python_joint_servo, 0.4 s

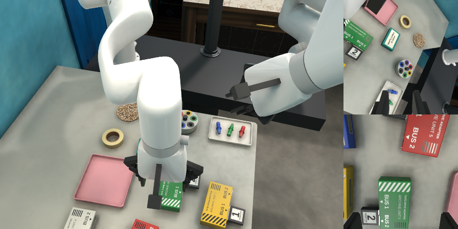R joints 30 47 3 59 -2 73 24, 635 32 101, 1 2 -100, 15 -99 -1, 89. L joints 43 -4 -38 112 38 80 -53, 482 159 257, -15 -63 -77, -69 -49 53, 30. Camera 961 149 719, -64 -19 -75, -29 96 0
right.servo_j([0.531, 0.821, 0.050, 1.036, -0.028, 1.272, 0.424])
right.gripper.move(0.089)
left.servo_j([0.745, -0.069, -0.671, 1.962, 0.656, 1.405, -0.918])
left.gripper.move(0.030)

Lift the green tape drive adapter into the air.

right.servo_j([0.546, 0.994, 0.038, 0.763, -0.030, 1.382, 0.458])
left.servo_j([0.739, -0.067, -0.670, 1.968, 0.685, 1.393, -0.839])
